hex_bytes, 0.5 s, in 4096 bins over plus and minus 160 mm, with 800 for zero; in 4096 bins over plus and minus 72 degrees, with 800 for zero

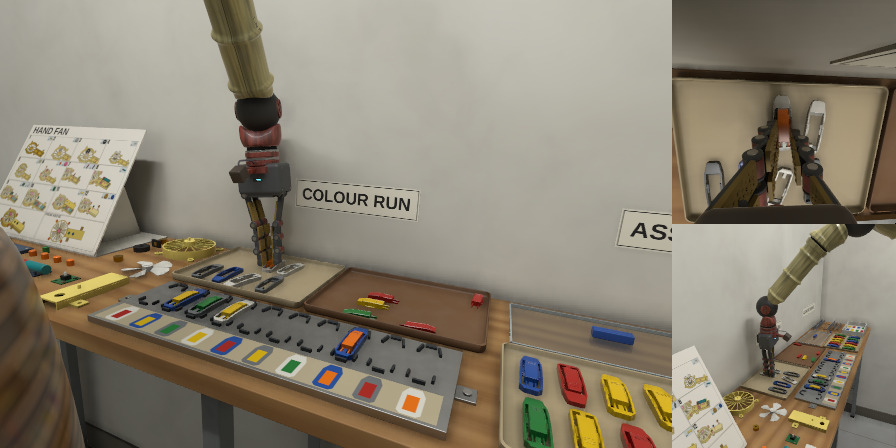R -120 232 725, 9 100 -3, 94 -10 -32, 13. Base. Camera 267, 1 22 98, 100 -4 0

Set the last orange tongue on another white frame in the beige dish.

7FA7FA7EE7FB801800D22800800800
